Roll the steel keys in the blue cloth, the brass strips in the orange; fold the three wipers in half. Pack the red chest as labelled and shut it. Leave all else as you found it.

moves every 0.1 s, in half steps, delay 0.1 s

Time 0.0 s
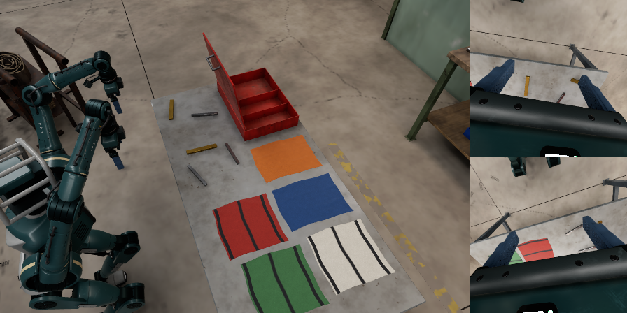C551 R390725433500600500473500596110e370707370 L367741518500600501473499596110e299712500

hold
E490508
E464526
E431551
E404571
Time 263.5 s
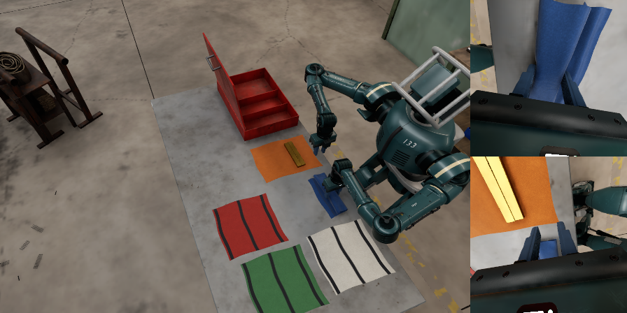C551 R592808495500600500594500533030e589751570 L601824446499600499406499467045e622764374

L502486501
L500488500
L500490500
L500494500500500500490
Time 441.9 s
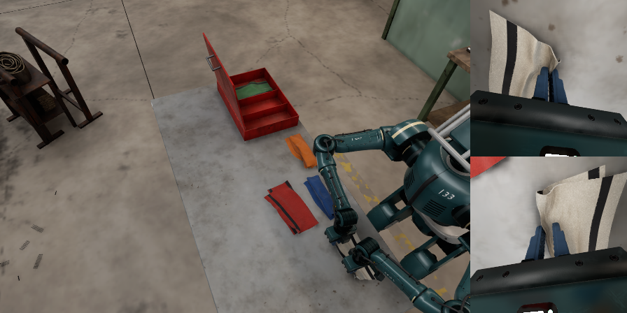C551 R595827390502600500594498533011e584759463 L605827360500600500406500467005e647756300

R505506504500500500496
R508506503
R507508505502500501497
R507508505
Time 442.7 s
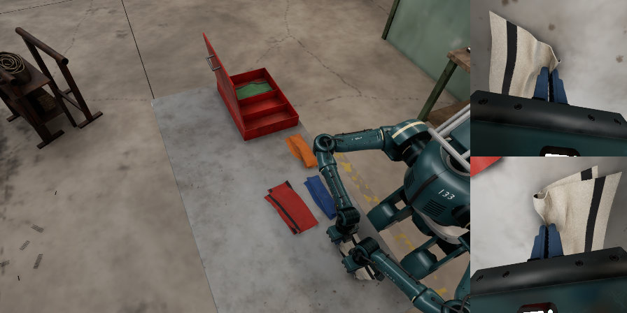C551 R597826390502600500595498532002e584759464 L605826360500600500405500468003e647756300

R501488504501508503500 L503478499498506499500
R501476504 L504470499498506499500
R503460503 L509458503500502500500
R505448504502496501500 L513448505500496500500
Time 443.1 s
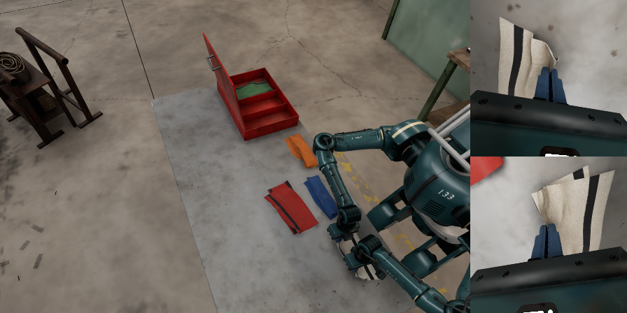C551 R597821391501600500596499529002e583756464 L606820360500600500404500471003e648753299

R507438505502494501500 L516440504501494498500
R509434505500494500500e499460504 L518436504501494498500
R509438505501498498500 L515438505498498499500
R511444506501502498500 L509442503498502499500
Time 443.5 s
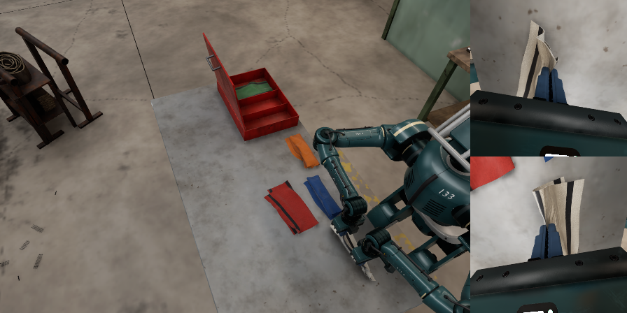C551 R599805392501600500595499532002e583749465 L610804361500600500405500468003e649746298

R511446506502504501500 L509448503500504500500
R511446506502506501500 L507448505500506500500
R513450507500506500500 L505450504
R511456506500504500500 L502454505501504498500e500470506
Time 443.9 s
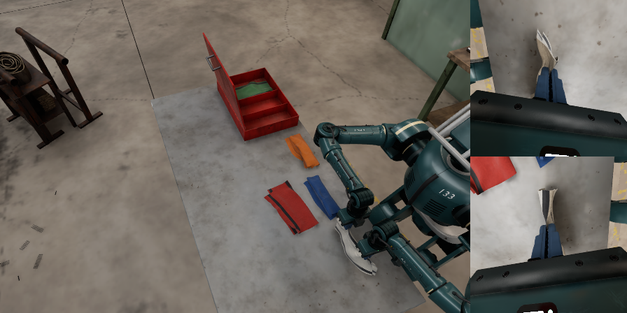C551 R602794393501600500596499529002e583743466 L611793362500600500404500471003e649741298

R505472504e502480501 L501472503e500482506
L502492501e499494504
R500500500
hold
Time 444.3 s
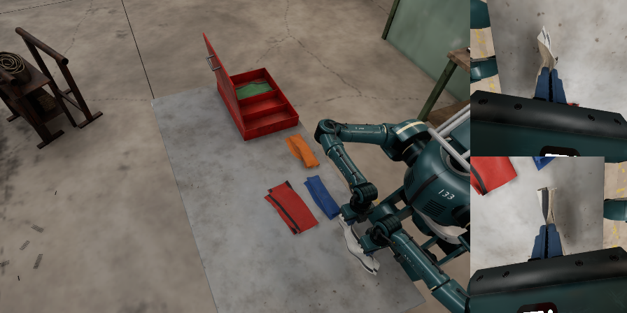C551 R602791394501600501596499528002e584740466 L611790363500600500404500472003e650738298

hold
hold
hold
L501500498
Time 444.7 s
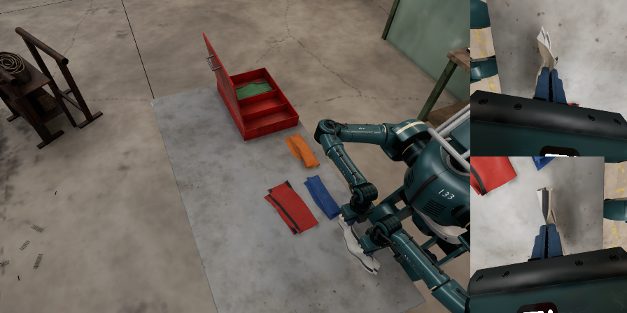C551 R602791394501600501596499528002e584740466 L611791363500600500404500472003e650738298

hold
hold
hold
hold
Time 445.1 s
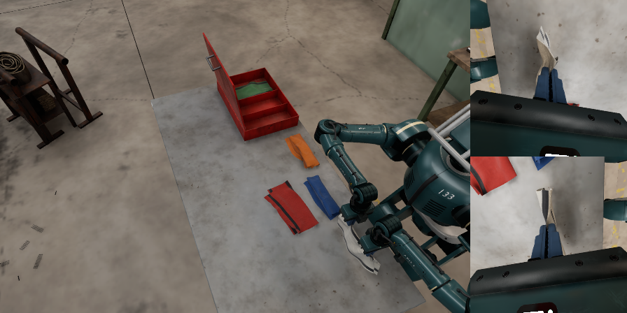C551 R602791394501600501596499528002e584741466 L611790362500600501404500472003e650738298

hold
hold
hold
hold
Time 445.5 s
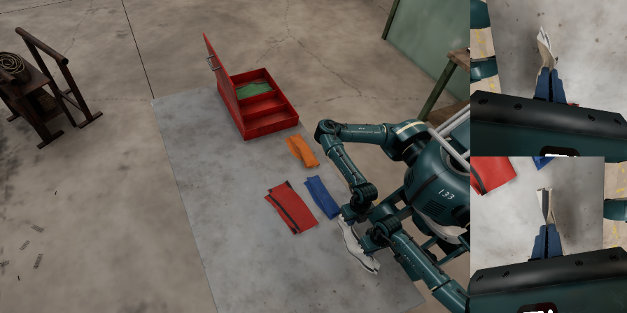C551 R602791394501600501596499528002e584741466 L611790362500600501404500472003e650738298

hold
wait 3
R496488511500516500500 L478488507497516501500
R492476523500530500500 L458476517499530502500
R488472528500534500500 L450472522500534500500
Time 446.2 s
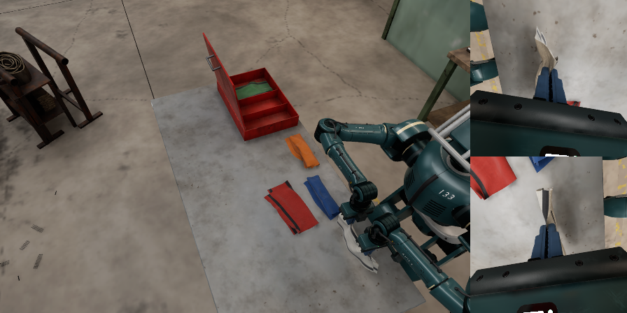C551 R601788397501600500599499514002e584739469 L606787365500600500401500486003e647737301

R489474526502534501500 L452474521500534500500
R489476524502534501500 L452476521500534500500
R490478522500534500500 L453480524499534502500
R490482522500534500500 L453482525499534502500
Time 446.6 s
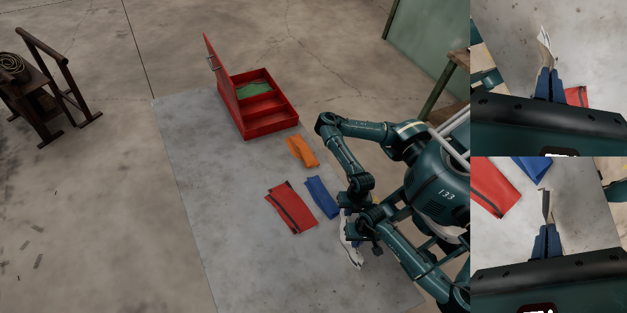C551 R599783402501600501599500488002e585737475 L595782370500600500401500512003e640736309

R491484520500534500500 L453484525500534500500
R489488517500534500500 L454488526500534500500
R489490517502534501500 L456492527499534502500
R490490516502534501500e506484519 L456492529501534503500
